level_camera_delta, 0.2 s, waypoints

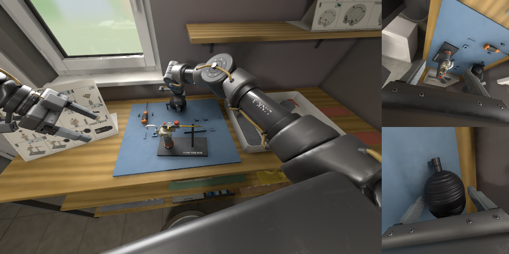R -82 517 645, -7 91 41, -11 -42 90, 98. L -317 300 259, 54 83 16, -28 0 96, 87. Base. Head -16 50. Camera 1401, 0 76 65, 100 0 0

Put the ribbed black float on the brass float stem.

R500505503500500500500 L500500500 B500500500
